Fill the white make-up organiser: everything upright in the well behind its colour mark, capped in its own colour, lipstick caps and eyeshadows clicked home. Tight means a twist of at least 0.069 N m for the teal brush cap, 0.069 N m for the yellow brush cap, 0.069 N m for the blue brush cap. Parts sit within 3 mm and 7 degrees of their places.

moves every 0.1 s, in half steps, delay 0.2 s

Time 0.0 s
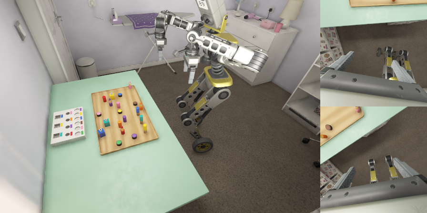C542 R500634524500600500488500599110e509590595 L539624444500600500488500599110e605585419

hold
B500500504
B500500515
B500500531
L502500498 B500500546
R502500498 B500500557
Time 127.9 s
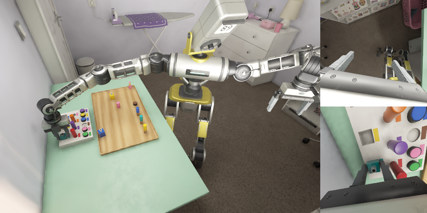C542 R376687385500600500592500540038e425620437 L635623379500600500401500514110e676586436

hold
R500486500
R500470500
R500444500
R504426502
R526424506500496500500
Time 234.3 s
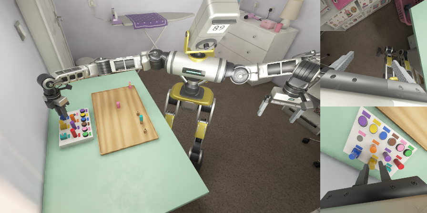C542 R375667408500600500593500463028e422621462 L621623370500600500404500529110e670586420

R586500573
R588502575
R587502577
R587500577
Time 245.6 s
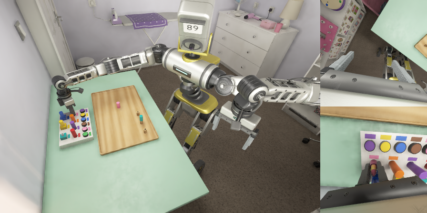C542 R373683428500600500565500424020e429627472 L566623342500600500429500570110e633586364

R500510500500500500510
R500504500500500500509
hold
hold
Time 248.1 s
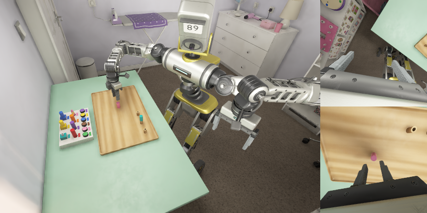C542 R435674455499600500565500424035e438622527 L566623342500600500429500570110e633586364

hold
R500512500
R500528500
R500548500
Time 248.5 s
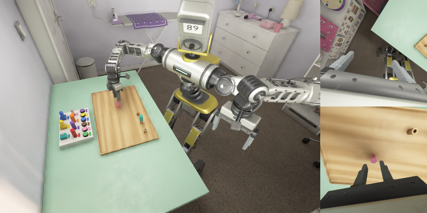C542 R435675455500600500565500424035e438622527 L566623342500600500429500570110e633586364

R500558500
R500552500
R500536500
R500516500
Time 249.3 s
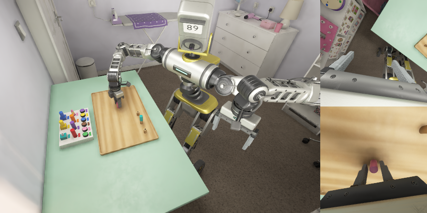C542 R435689455500600500565500424035e438625527 L566623342500600500429500570110e633586364

hold
hold
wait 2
R500486500
R498468498
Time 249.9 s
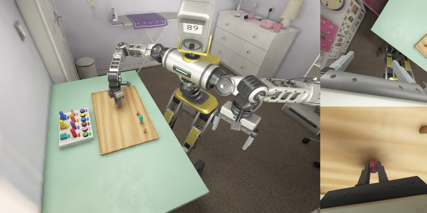C542 R435689455500600500565500424020e439625527 L566623342500600500429500570110e633586364

R486444493
R471428486
R449426479
R434434470
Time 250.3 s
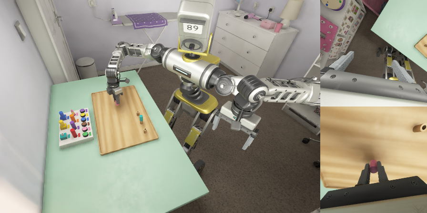C542 R433680454500600500565500424020e438624526 L566623342500600500429500570110e633586364

R420448463
R412460461
R408476458
R404486458
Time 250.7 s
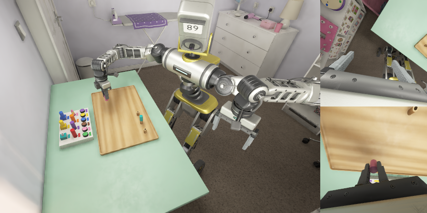C542 R418667447501600500565499424020e434625518 L566623342500600500429500570110e633586364

R402494458
R402500458
R402502456
R404502456
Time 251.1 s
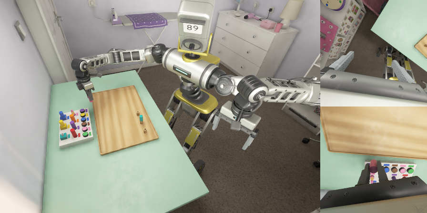C542 R398664439501600500565499424020e429627503 L566623342500600500429500570110e633586364

R412506461
R422510467
R443518477
R469526488
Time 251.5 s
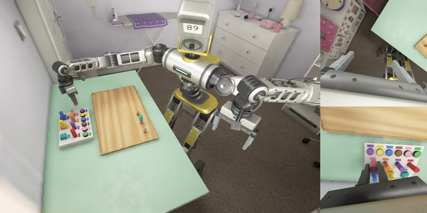C542 R379665430502600500565499424020e427624483 L566623342500600500429500570110e633586364

R486522497
hold
hold
hold
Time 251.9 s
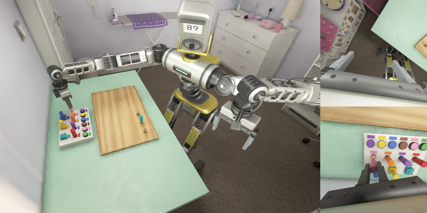C542 R373669428500600500565500424020e428621473 L566623342500600500429500570110e633586364

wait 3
R500508500
R500516500
R500518500
R500518500
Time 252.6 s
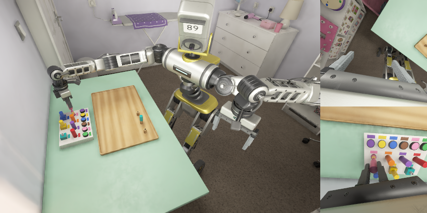C542 R373670428500600500565500424020e428622473 L566623342500600500429500570110e633586364

R500524500
R500528500
R500528500
R500526500
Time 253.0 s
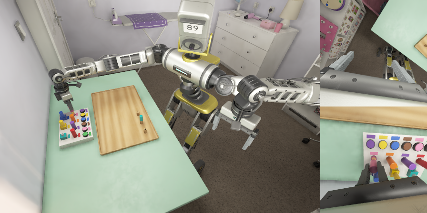C542 R373675428500600500565500424020e429624473 L566623342500600500429500570110e633586364

R500522500
R500516498
hold
R500502500
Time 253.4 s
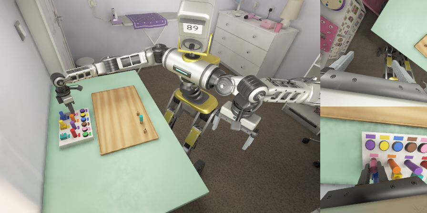C542 R373680428500600500565500424020e429626473 L566623342500600500429500570110e633586364

hold
hold
R500512500
R500524500
R500538500
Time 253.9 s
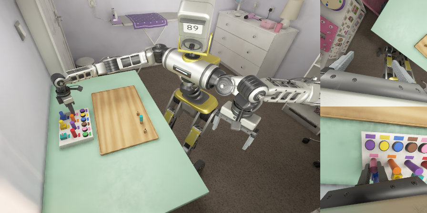C542 R373680428500600500565500424020e429626473 L566623342500600500429500570110e633586364

R500548502
R500548500
hold
R502548502
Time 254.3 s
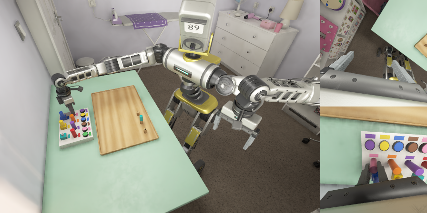C542 R372680428499600499565500424020e429626472 L567623343500600500429500570110e633586364

hold
R502544504
R502522504
R504500504
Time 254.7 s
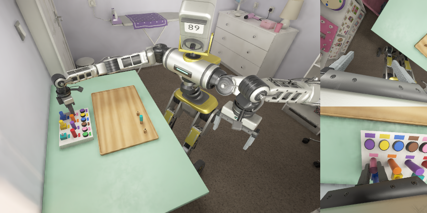C542 R372681428498600499565501424020e429626472 L567624343500600500429500570110e633586364

R504486502
R502480502
R502482500
hold
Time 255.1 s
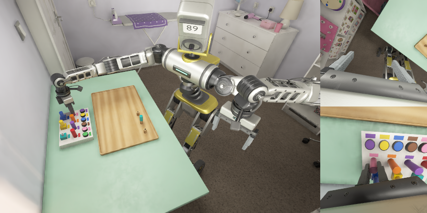C542 R372679428500600500565500424020e429626473 L566623342500600500429500570110e632586364

hold
hold
R502508502
R502516502
R502516502
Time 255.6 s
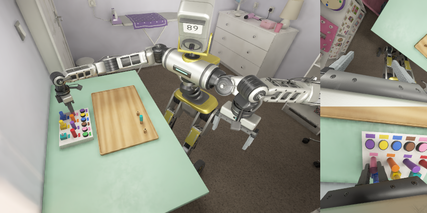C542 R372678428499600500565500424020e429625473 L566623342500600500429500570110e633586364

R502512500500500498510
R502506500500500498509
hold
R500500500
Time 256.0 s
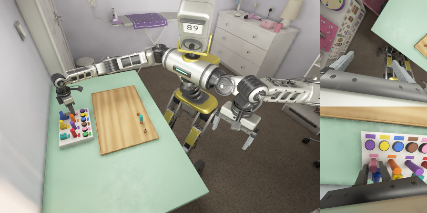C542 R373681428500600500565500424030e429626473 L566623342500600500429500570110e632586364

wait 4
R500484500
R500466500
R506440498
R518428499
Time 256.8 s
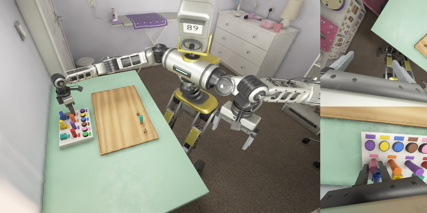C542 R373680428500600500565500424029e429626473 L566623342500600500429500570110e633586364

R548446497
R576474497
R596494496
R605498494
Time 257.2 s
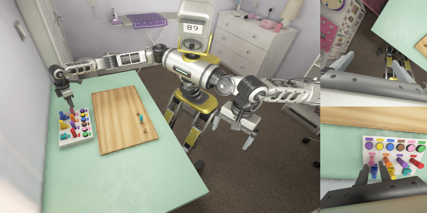C542 R377667427500600499565500424029e428623478 L566623342500600500429500570110e633586364

R609500495
R611502495e502506536
R611502493e500498528
R611502493500500498503e501500518
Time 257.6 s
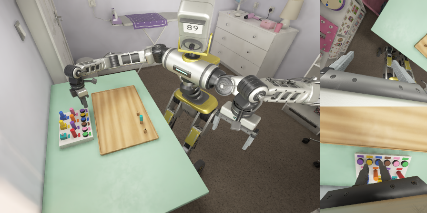C542 R399666426499600500565500424029e428628490 L566623342500600500429500570110e633586364

R609502493e502502508
R609502493e498490500
R611502493e498494492
R611502495e499498480
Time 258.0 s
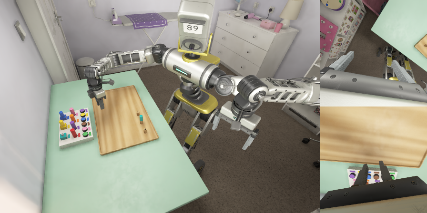C542 R422666424499600500565500424032e428628494 L566623342500600500429500570110e633586364

R611502493e498496474
R609500493e496488466
R609502493e499490454
R607506492e501496444
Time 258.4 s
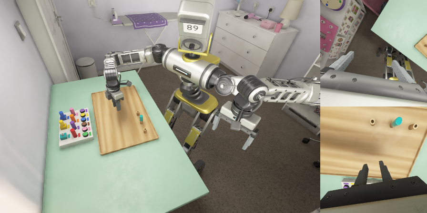C542 R445666423500600500565500424032e428626491 L566624342500600500429500570110e633586364

R599518494e506504442
R588534495
R560540498
R528538498
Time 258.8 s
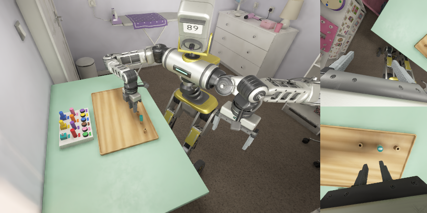C542 R468668421500600500565500424032e428625480 L566624342500600500429500570110e633586364

R508526498
hold
hold
R498500500
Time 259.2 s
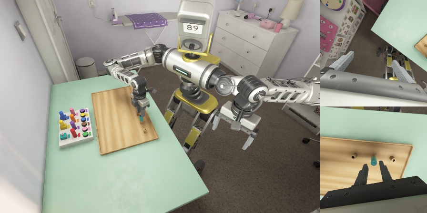C542 R476675421500600500565500424032e430630475 L566623342500600500429500570110e632586364

hold
R500506500
R500512500
R500522500
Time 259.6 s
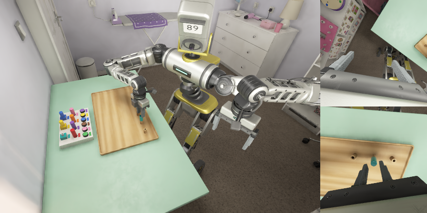C542 R476675421500600500565499424032e430630475 L566623342500600500429500570110e633586364

R500532500
R500532500
R498524500
R500514500
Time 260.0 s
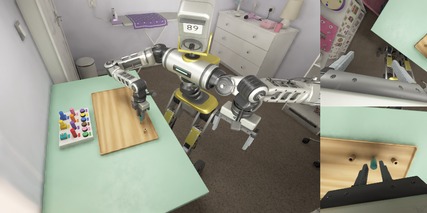C542 R476681421500600500565500424032e430632476 L566623342500600500429500570110e633586364

hold
hold
R500498500500500500468
hold
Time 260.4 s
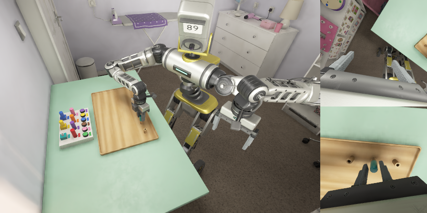C542 R476683421500600500565500424032e431634477 L566623342500600500429500570110e633586364

hold
hold
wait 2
R500484500
R498464500500498500500
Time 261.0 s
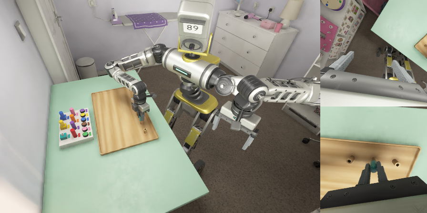C542 R476683421500600500565500424018e431634477 L566623342500600500429500570110e633586364

R496440504500492500500
R487424509502484500500
R468426524502474500500
R450438539500466500500
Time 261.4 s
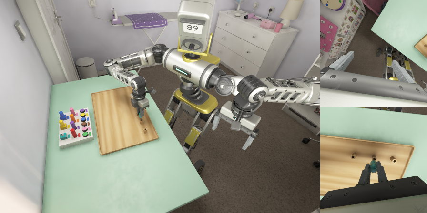C542 R475674421500600499568499426018e430631476 L566623342500600500429500570110e633586364

R435454550500462500500
R431466554500460500500
R426478558500460500500
R424488558500462500500
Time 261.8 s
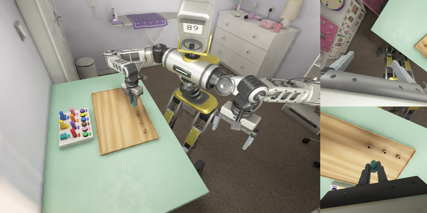C542 R464661430500600500584500446018e427622487 L566623342500600500429500570110e633586364

R424496558502462500500
R424500558502460502500
R424500558500460502500
R424500558500462500500
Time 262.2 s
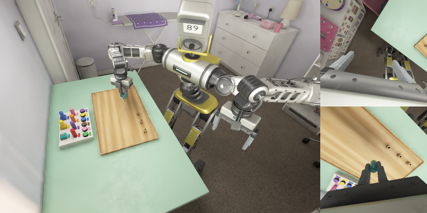C542 R448659443501600500596499472018e430619509 L566623342500600500429500570110e633586364

R424500560500462500500
R424500558500460500500
R424500558500460502500
R424500558500460502500
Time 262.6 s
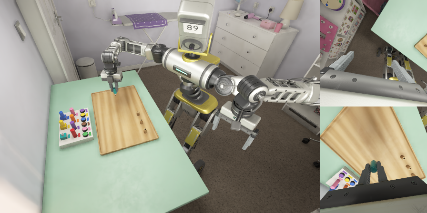C542 R432659455501600500600499499018e436615525 L566623342500600500429500570110e633586364

R424500558500460502500
R424500560500460500500
R424500560502462500500
R424500558500462500500
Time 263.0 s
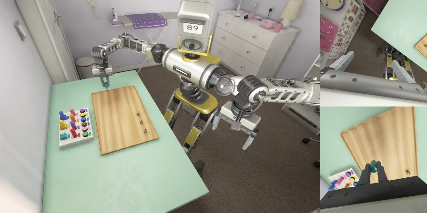C542 R416659468500600500596500528018e442612534 L566623342500600500429500570110e633586364

R424500558500460502500
R424500558500460502500
R424500558500460500500
R424500556502460500500
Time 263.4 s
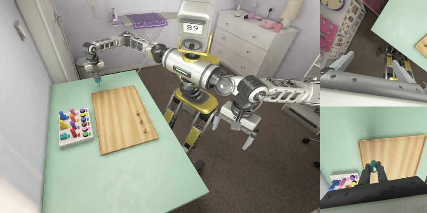C542 R400659481500600500584500554018e445611537 L566623342500600500429500570110e633586364

R429500554502462502500
R435500552500466502500
R450500539500474502500
R466500524500482500500
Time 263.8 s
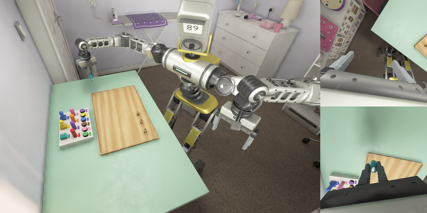C542 R384659493500600500566500575018e443612535 L566623342500600500429500570110e633586364

R483500511502490500500
R494500504
hold
hold
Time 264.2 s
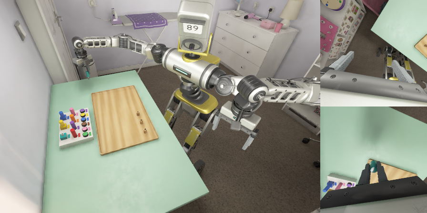C542 R378659498500600500557500582018e441613532 L566623342500600500429500570110e633586364

B500500503
B499500512
B498500525
R500500498 L502500500 B497500539
B496500550
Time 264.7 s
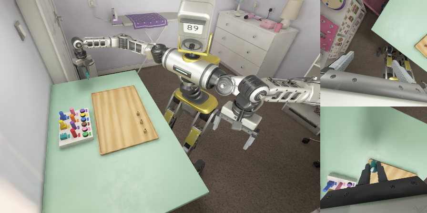C542 R377659496500600500556500583018e440613530 L567623343500600500428500569110e634586365

R500500496 L502500500 B495500559
B494500567
B494499573
B494499576
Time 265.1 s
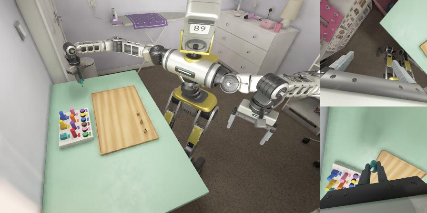C542 R375659472500600500544499590018e431614515 L585623348500600500419500559110e647586379

R500500500498498500500 B494499577
B494500575
B494500570
B495500563
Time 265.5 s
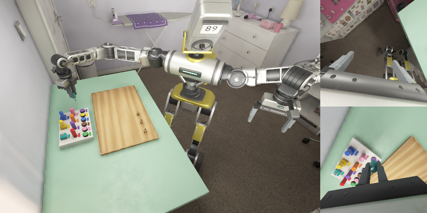C542 R377659435500600500522500598018e423614490 L610623361500600500408500539110e664586405

B495500555
B496500545
R498500502 B497500532
R498500502 B499500519
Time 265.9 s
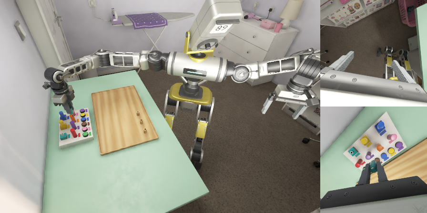C542 R387659404500600500503500600018e421614467 L629623376500600500402500520110e674586430

R498500502500502500500 L498500498
R500500502 L498500498
hold
hold
